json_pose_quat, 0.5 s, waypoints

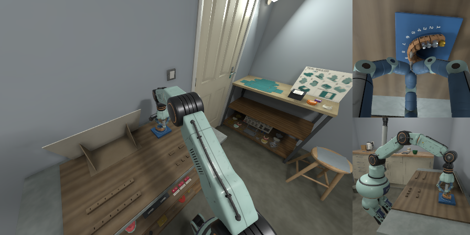R 590 -188 74, -2 -2 -100, 90 -45 -1, 4, tips 0 -11 132, 10 5 133, -7 4 132. Base. Camera 41 154 650, 60 -51 -61, -64 -77 0
{"arm": {"position": [0.590, -0.188, 0.074], "rotation": [0.005, 0.850, 0.527, -0.016], "gripper": 0.004, "thumb": [0.000, -0.011, 0.132], "index": [0.010, 0.005, 0.133], "middle": [-0.007, 0.004, 0.132]}, "base": [0.000, 0.000, 0.000]}

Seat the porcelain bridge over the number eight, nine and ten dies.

{"arm": {"position": [0.590, -0.188, 0.068], "rotation": [0.001, 0.843, 0.536, -0.038], "gripper": 0.001, "thumb": [0.000, -0.010, 0.131], "index": [0.007, 0.003, 0.130], "middle": [-0.006, 0.004, 0.131]}}
